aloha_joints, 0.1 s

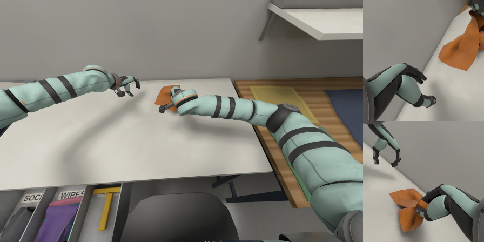R joints 73 34 -65 106 44 -91 113, 568 12 898, 30 19 -94, 95 4 31, 0, tips 14 36 102, 18 47 104, 3 49 104. L joints 78 63 -74 87 78 -36 35, 656 206 886, 18 -9 -98, -87 45 -20, 43, tips 12 -12 105, 17 -67 105, 4 -68 105. Torso joints 202. Base. Head -3 45. Camera 165 -3 1311, 57 -4 -82, -5 -100 1
[1.363, 1.098, -1.295, 1.512, 1.358, -0.636, 0.609, 0.53, 0.012, -0.012, 0.105, 0.017, -0.067, 0.105, 0.004, -0.068, 0.105, 1.272, 0.596, -1.133, 1.843, 0.769, -1.584, 1.974, 0.00, 0.014, 0.036, 0.102, 0.018, 0.047, 0.104, 0.003, 0.049, 0.104, 0.202, 0.000, 0.000, 0.000, -0.052, 0.787]

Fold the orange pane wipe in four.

[1.373, 1.067, -1.296, 1.528, 1.298, -0.689, 0.718, 0.54, 0.012, -0.011, 0.105, 0.017, -0.067, 0.105, 0.004, -0.067, 0.105, 1.266, 0.606, -1.132, 1.846, 0.756, -1.549, 1.962, 0.00, 0.014, 0.041, 0.100, 0.017, 0.042, 0.102, 0.003, 0.049, 0.104, 0.202, 0.000, 0.000, 0.000, -0.052, 0.787]
